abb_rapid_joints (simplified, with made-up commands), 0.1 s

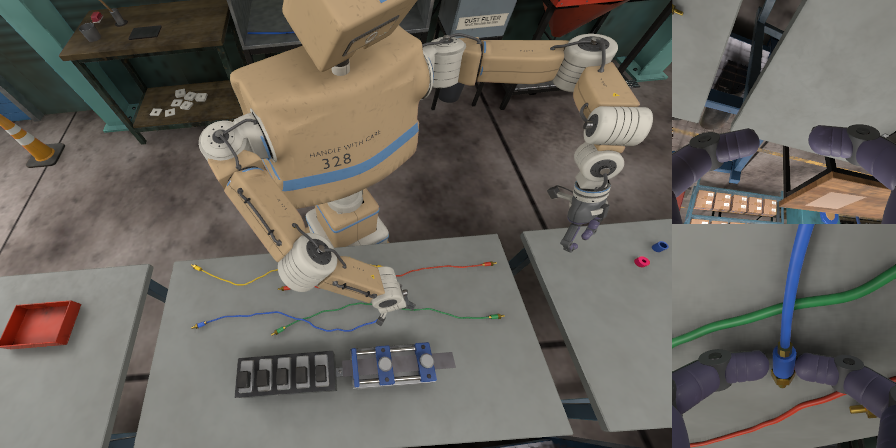R joints 78 -4 -129 61 -35 20 -42, 361 -13 3, -17 32 -93, -89 -46 0, 15, tips 0 -17 129, 0 14 130. L joints 101 51 -97 94 -73 -13 47, 520 382 256, 44 5 -90, -11 99 0, 29, tips 0 23 130, 0 -22 131. Torso joints 523. Base. Camera 555 -267 963, -47 19 -86, 47 88 -6
T_ROB_R: MoveAbsJ [77.7,-4.2,-129.3,61.3,-34.6,19.8,-42.2], v10, fine, tool0;
T_ROB_R: g_MoveTo 14.7;
T_ROB_R: Set_thumb [0.0,-17.1,129.4];
T_ROB_R: Set_index [0.0,14.2,129.7];
T_ROB_L: MoveAbsJ [101.1,51.1,-97.2,93.6,-72.9,-13.4,47.4], v10, fine, tool0;
T_ROB_L: g_MoveTo 28.8;
T_ROB_L: Set_thumb [0.0,22.9,130.5];
T_ROB_L: Set_index [0.0,-22.5,130.8];
Set_torso [523.0];
Set_base [0.0,0.0,0.0];

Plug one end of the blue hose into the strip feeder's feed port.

T_ROB_R: MoveAbsJ [77.5,-4.3,-129.3,61.1,-34.5,19.6,-42.3], v30, fine, tool0;
T_ROB_R: g_MoveTo 6.1;
T_ROB_R: Set_thumb [0.0,-12.5,129.7];
T_ROB_R: Set_index [0.0,9.0,130.3];
T_ROB_L: g_MoveTo 28.7;
T_ROB_L: Set_thumb [0.0,23.2,130.7];
T_ROB_L: Set_index [0.0,-22.6,130.7];
Set_base [0.1,0.0,0.0];
